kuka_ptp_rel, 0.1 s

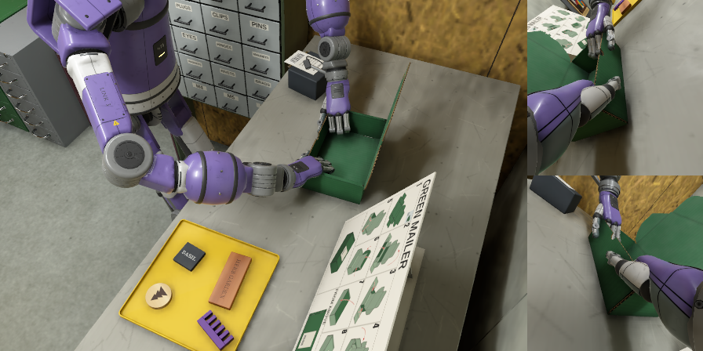R joints 68 36 -82 77 115 -23 -65, 515 -40 3, 19 28 -94, 35 88 33, 0, tips 64 96 80, 22 65 96, 5 67 101, -13 63 96. L joints 107 43 -138 92 116 -5 -46, 489 179 9, 17 7 -98, -43 90 -1, 0, tips 59 -98 79, 23 -61 79, 5 -67 94, -12 -71 98. Torso joints 505. Base. Camera 799 -704 914, -35 53 -77, 87 50 -5

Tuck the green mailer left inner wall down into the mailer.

L: PTP_REL {A1 -1.87, A2 1.20, A3 2.71, A4 -0.12, A5 -0.10, A6 -0.76, A7 -1.28}
L: SET_index({index_x 0.1, index_y 0.1, index_z -0.9})
